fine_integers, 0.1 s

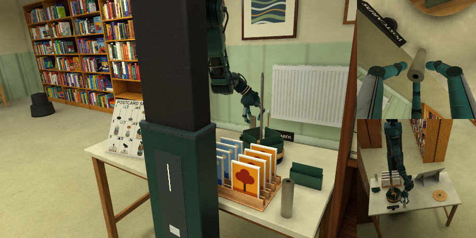R 578 69 840, 20 -5 -98, -28 95 -10, 49, tips 0 -32 152, 28 16 153, -29 17 153. Base. Camera -695 -528 1333, 70 63 -32, 64 -76 -8
57837,6922,84046,-4337,29160,-1116,4855,0,-3217,15244,2808,1621,15260,-2870,1657,15251,0,0,0

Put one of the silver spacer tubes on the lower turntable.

57791,6930,82895,-4329,29139,-1100,4571,0,-2928,15194,2468,1427,15159,-2528,1412,15151,14,0,5
